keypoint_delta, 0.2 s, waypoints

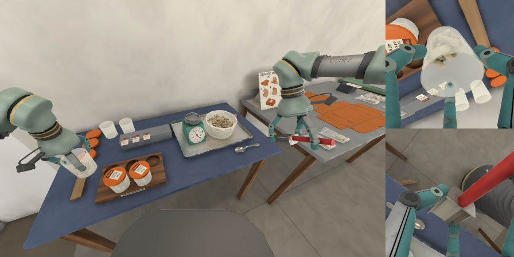R 370 321 336, 31 88 -35, -83 7 -55, 89, tips 0 -11 147, 68 41 144, -54 42 145. L -421 389 285, -13 98 12, -94 -8 -34, 71, tips 0 44 147, 38 -21 147, -37 -21 146. Base. Head 0 40. Camera 1369, 0 65 76, 100 0 0

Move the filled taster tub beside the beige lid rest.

R499500501489501492513499507t500522486i498490502m505479502 L499500500514502507489499495t500494499i494505499m506505499 B465621368 E500500
